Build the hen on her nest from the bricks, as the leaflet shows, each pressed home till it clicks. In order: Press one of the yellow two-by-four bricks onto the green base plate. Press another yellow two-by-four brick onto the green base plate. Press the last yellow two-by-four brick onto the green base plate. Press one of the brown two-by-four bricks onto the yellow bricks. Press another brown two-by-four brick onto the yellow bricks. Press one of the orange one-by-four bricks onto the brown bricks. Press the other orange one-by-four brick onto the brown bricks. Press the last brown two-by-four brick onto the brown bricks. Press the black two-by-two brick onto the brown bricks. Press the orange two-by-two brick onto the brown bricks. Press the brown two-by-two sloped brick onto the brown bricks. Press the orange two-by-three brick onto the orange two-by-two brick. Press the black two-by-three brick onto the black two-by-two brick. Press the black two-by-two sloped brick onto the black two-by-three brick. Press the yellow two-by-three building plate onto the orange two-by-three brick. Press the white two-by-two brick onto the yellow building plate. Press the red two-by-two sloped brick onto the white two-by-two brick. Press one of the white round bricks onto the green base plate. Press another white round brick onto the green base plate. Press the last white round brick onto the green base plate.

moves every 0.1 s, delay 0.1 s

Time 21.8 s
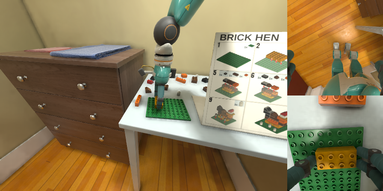C532 R513556329500600501510499599062t500462644i512541646m488541646e556436326 L433467243500600500570500572126t500575645i512426647m488426647e394438187 E454532

Rt500492500i500505500m500505500
Rt500493501i500503500m500503500
Ri500501500m500501500
R500499500i500499500m500499500
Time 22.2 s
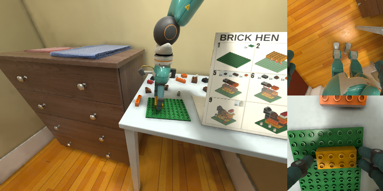C532 R513556328500600501510499599073t500455645i512545646m488545647e556436326 L433467243500600500570500572126t500575645i512426647m488426647e394438187 E454532

R500492499
R499484496
R496479485
R493479473
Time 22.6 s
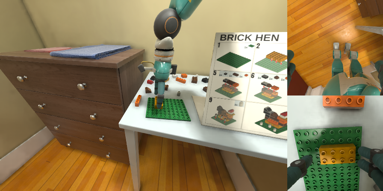C532 R512550326499600501510499599073t500454645i512545646m488545647e559433324 L433467243500600500570500572126t500575645i512426647m488426647e394438187 E454532

R491486465e498494497
R490494463e493500500
R492499471e488501500
R495501481e491503501
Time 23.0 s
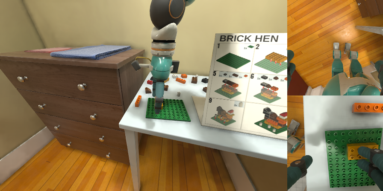C532 R509547312500600502510498599073t500454645i512545647m488545647e556432324 L433467243500600500570500572126t500575645i512426647m488426647e394438186 E454532

R497500490e499505502
Re501502501
hold
hold
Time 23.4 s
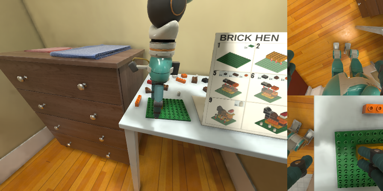C532 R508546309500600501510499599073t500454645i512545647m488545647e556432324 L433467243500600500570500572126t500575645i512426647m488426647e394438187 E454532

hold
B503503500
B509508500
B516513500
B523519500
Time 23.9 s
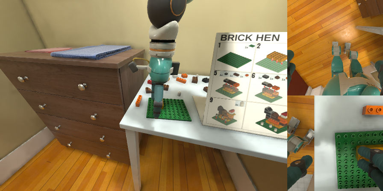C532 R508547309499600501510499599073t500454645i512545647m488545647e555432324 L433467243499600500570500572126t500575645i512426647m488426647e393438187 E454532

B529524500
B534528500
B537531500
B540533500
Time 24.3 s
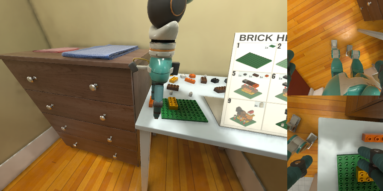C532 R508547309500600501510499599073t500454645i512545647m488545647e556432324 L433467243500600500570500572126t500575645i512426647m488426647e394438187 E454532

B543535501
B544536501
B544537500
B542536500
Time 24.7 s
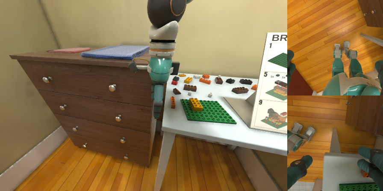C532 R508547309500600501510499599073t500454645i512545647m488545647e556432324 L433467243500600500570500572126t500575645i512426647m488426647e394438186 E454532

B540534500
B537531500
B533527500
B529523500
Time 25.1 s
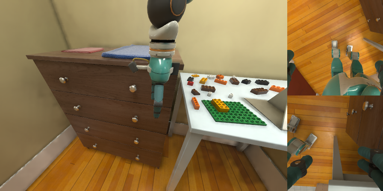C532 R508547309500600501510499599073t500454645i512545647m488545647e554432324 L433467243500600500570500572126t500575645i512426647m488426647e392438187 E454532

B523519500
B517514500
B510509501
hold
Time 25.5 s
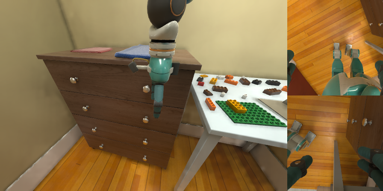C532 R508547309500600501510499599073t500454645i512545647m488545647e556432324 L433467243500600500570500572126t500575645i512426647m488426647e394438186 E454532

hold
hold
hold
hold
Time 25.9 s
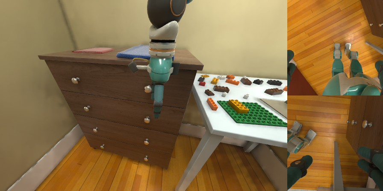C532 R508547309500600501510499599073t500454645i512545647m488545647e556432324 L433467243500600500570500572126t500575645i512426647m488426647e394438187 E454532

hold
hold
hold
hold
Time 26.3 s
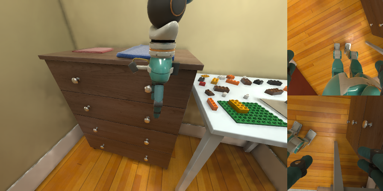C532 R508547309500600501510499599073t500454645i512545647m488545647e556432324 L433467243500600500570500572126t500575645i512426647m488426647e394438187 E454532

hold
R512500500t500497500i500503500m500503500
R527500501500501500500
R543499502500502500500t500498500
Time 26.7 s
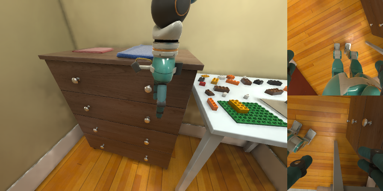C532 R514546309500600501511499599077t500452645i512546647m488546647e562432324 L433467243500600500570500572126t500575645i512426647m488426647e394438187 E454532

R553499502500503500500
R549500500
R538500500500502500500
R533500501500502499500
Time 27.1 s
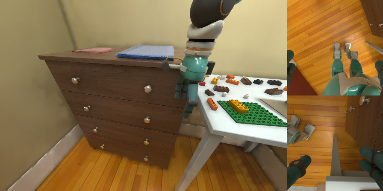C532 R532546310499600501514499599078t500452645i512547647m488547647e583436322 L433467243500600500570500572126t500575645i512426647m488426647e394438186 E454532

R532500501500502499500
R533500500500502500500e567552466
R535500500500503500500e562552457
R536500500500503499500e548539455
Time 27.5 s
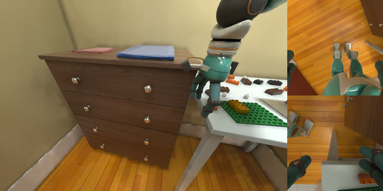C532 R546546311499600501517499599078t500452645i512547647m488547647e611452311 L433467243500600500570500572126t500575645i512426647m488426647e394438186 E454532

R539500501500503499500e539523452
R549499502500504499500
R562499502500505499500
R568499502500506499500e530521418
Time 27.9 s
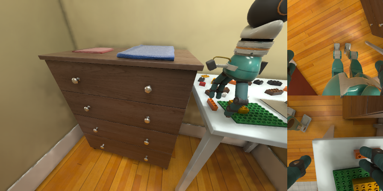C532 R565546311500600501522499598078t500452645i512547647m488547647e630465288 L433467243500600500570500572126t500575645i512426647m488426647e394438186 E454532

R568499502500506500500e518537418
R566500501500506500500e506543426
R564500504500505499500e496545443
R560500514500505499500e492538471
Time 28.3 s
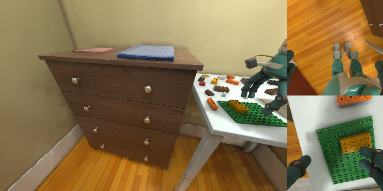C532 R594545312499600501531500595078t500452645i512547647m488547647e639477254 L433467243500600500570500572126t500575645i512426647m488426647e394438187 E454532

R551500527500506500500e495521500
R532500546500506500500e498508533
R513500561499505499500
R501499569500505499500e494494566
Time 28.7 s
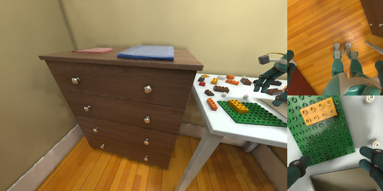C532 R613545327499600500538500592078t500452645i512547647m488547647e637488252 L433467243500600500570500572126t500575645i512426647m488426647e394438187 E454532

R496499570501505499500
R495499568501504499500
R495499568500504499500
R495499569500504500500
